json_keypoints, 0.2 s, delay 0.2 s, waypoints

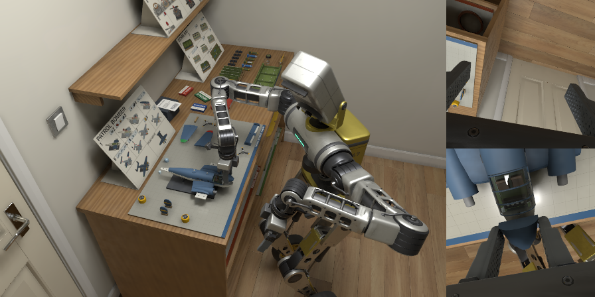R 351 -124 110, 0 0 -100, -57 -82 0, 41. L 359 281 271, 29 -17 -94, 50 86 0, 110. Base. Camera 651 894 1228, -20 -71 -67, -95 30 -3
{"right": {"points": [351.1, -123.7, 229.8, 368.6, -98.9, 109.8, 334.0, -148.8, 109.8]}, "left": {"points": [324.2, 301.9, 384.2, 391.9, 337.6, 271.3, 326.4, 225.3, 271.3]}, "base": [0.0, 0.0, 0.000]}

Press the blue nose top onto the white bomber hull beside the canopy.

{"right": {"points": [351.7, -124.1, 222.3, 366.5, -103.3, 102.4, 337.5, -145.1, 102.3]}, "left": {"points": [324.2, 302.3, 384.5, 391.9, 338.2, 271.6, 326.4, 225.9, 271.5]}, "base": [0.0, 0.1, 0.000]}
